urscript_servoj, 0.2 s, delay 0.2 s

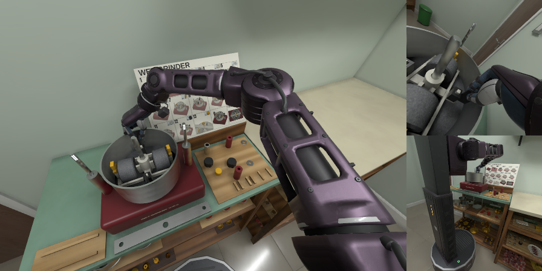R joints 100 6 -104 68 136 -52 -50, 501 148 1028, -5 7 -100, -11 99 7, 0, tips 12 32 105, 20 44 106, 5 46 105, -9 36 47, -18 35 43. Torso joints 672. Base. Head -8 46. Camera 132 -12 1394, 69 -10 -72, -14 -99 0
servoj([1.7406, 0.1068, -1.8177, 1.1851, 2.3778, -0.9158, -0.8655])
rq_move(255)
set_thumb([0.012, 0.032, 0.105])
set_index([0.020, 0.044, 0.106])
set_middle([0.005, 0.046, 0.105])
set_ring([-0.009, 0.036, 0.047])
set_little([-0.018, 0.035, 0.043])
set_torso([0.672])
set_base([0.000, 0.000, 0.0000])
set_head([-0.1381, 0.8026])

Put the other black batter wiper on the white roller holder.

servoj([1.7397, 0.1067, -1.8177, 1.1840, 2.3780, -0.9163, -0.8663])
rq_move(203)
set_thumb([0.012, 0.024, 0.104])
set_index([0.020, 0.057, 0.106])
set_middle([0.005, 0.054, 0.105])
set_ring([-0.009, 0.036, 0.050])
set_little([-0.018, 0.035, 0.045])
set_base([0.000, 0.000, -0.0001])
